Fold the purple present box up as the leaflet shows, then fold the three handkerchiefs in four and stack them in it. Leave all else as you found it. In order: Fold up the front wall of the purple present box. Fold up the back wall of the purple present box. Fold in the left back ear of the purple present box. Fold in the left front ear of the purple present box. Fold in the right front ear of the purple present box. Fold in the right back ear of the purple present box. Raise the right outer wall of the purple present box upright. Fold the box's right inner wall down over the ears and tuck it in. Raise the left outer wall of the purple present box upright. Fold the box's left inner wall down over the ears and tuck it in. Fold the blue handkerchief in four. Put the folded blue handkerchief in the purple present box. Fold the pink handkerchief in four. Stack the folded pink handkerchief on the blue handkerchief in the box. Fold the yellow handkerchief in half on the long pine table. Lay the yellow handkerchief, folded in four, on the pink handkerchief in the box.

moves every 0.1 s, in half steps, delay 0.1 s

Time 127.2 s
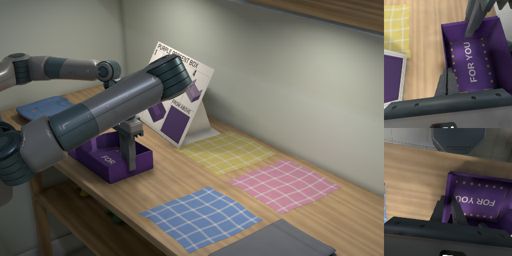C524 R443734693500600501440499580021e480633623 L441734731524591466421498439002e342674774

R502504496494500496510
R500500500494498496509
R496494504
R496492504
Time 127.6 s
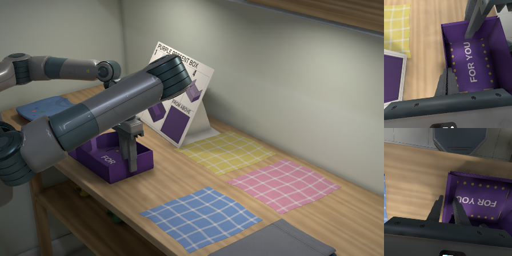C524 R444734693501600499440501580031e480633624 L441734731524591466421498439002e342674774

R496494502
hold
hold
R498498500500502500497
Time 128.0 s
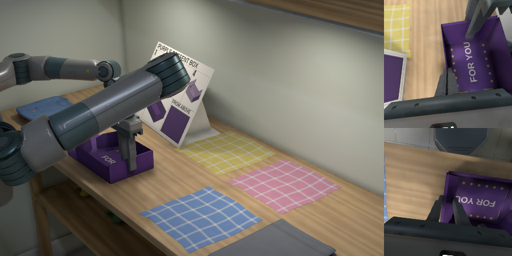C524 R443734694501600498439502579031e479633626 L441734731524591466421498439002e342674774

R500498500500500500496
R502498500
R504498498500498500497
R504498496502498502500
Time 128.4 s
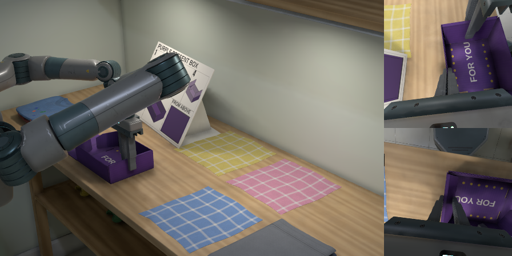C524 R443734694501600498439502579026e479633626 L441734732524591467421498439002e342674774

R504498496504500502495
R504498494506500504500
R504496494508500505490
R502496496509500507500
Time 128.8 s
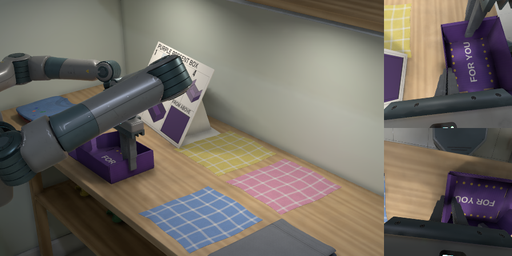C524 R444733694499600501439499579021e480634623 L441734732525591467421499438002e342674774

R502498496509500507490
R502498496509502507490
R502498496508502505491
R500498496506502504491
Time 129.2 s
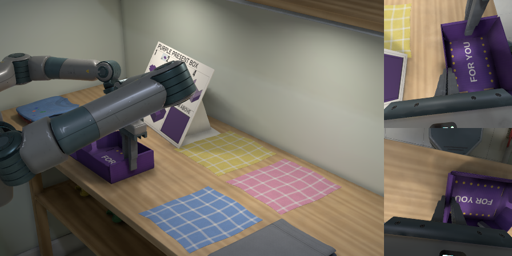C524 R444733693495600506439492579017e483636618 L441734731524591467421499438002e342674774

R500498498504500502492
R500498498502500500492
hold
hold
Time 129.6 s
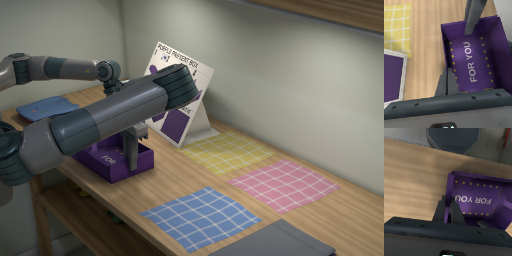C524 R445733693493599509439489578015e484637615 L441734731525591467421499438002e342674774

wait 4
R500500498
hold
hold
R502498498496500498500
R504498498494500496500
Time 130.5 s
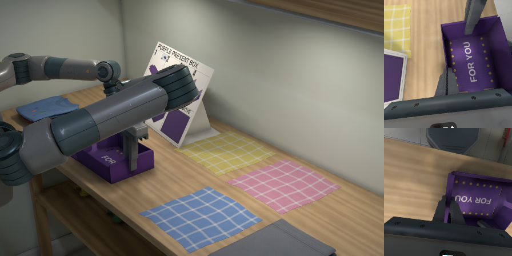C524 R445733693493599509439488578014e484637615 L441734731525591467421499438002e342674774

R506498498491500493500
R504498498489500491500
R504498496489502491500
R502498496489502491500e482484537
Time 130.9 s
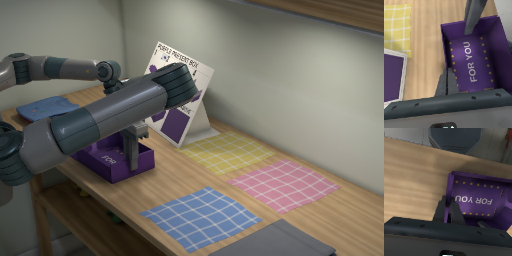C524 R445733693495600506438492578014e483636617 L441734731525591467422499438002e342674774

R502500496489502491500
R502500496489502493500
hold
hold
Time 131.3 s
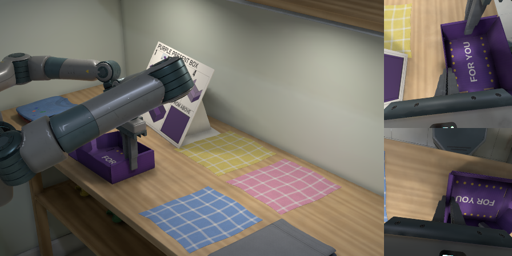C524 R445733693499600502438498578014e481634621 L441734731525591467422499438002e342674774

hold
hold
hold
hold
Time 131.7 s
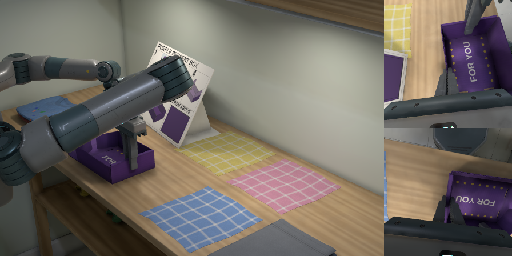C524 R445733693499600501438498578013e481634621 L441734731525591467422499438002e342674774

R502502500494500496510
R502504502494500494500
R500508504
R498512502
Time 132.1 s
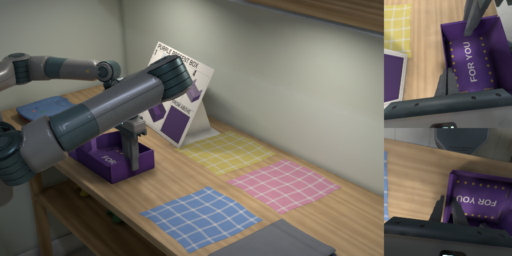C524 R446733693500600500438500578024e480633623 L441734731525591467422499438002e342674774

R498516500
R498520498
R500522498
R500520498
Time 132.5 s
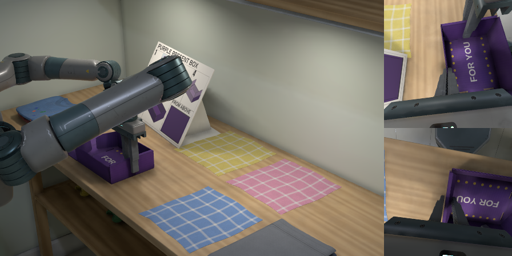C524 R445736693501600499438502578024e480634625 L441734731524591467421498438002e342674774

R500516496
R502512496498500500488
R502508494
R503508492498500500491
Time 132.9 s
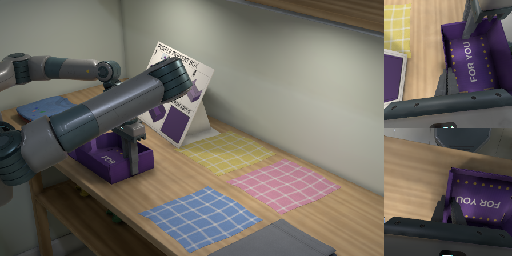C524 R445738694501600499438501578016e480636625 L441734731524591467421498438002e342674774

R503506492498500498492
R502506494498500498494
R502506494498500498495
hold
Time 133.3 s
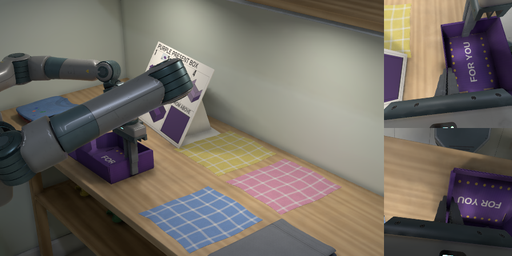C524 R446738693501600499438501578009e481636624 L441734731524591467421498438002e342674774

hold
R500506494498500498507
R498506494
R496506494
R496508494
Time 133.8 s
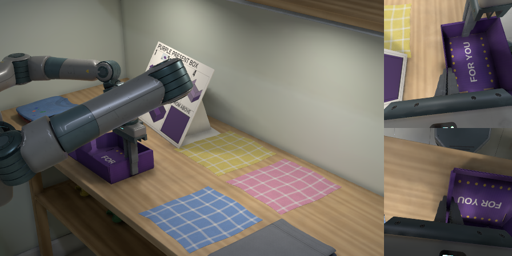C524 R446738693501600499438501578009e481636624 L441734731524591466421498438002e342674774

hold
L498498500502500500500
R498510494
hold
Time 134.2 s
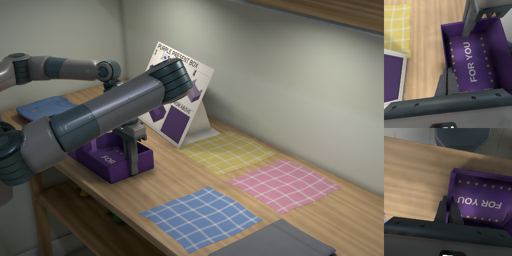C524 R446738693501600499438501578009e481636624 L441734731524591466421498438002e342674774

R498510494
R498512494
hold
hold
hold
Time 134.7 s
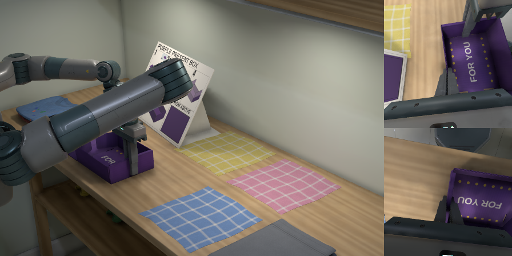C524 R446738693501600499438501578009e481636624 L441734731525591467421499438002e342674774

R498512494498502500507
hold
R498514494
hold
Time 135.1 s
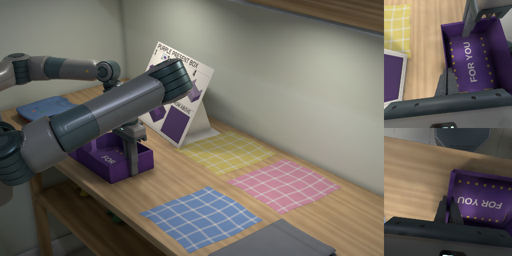C524 R446738693501600499438501579009e481636624 L441734731525591467421499438002e342674774

R498514494
hold
R498512494
hold
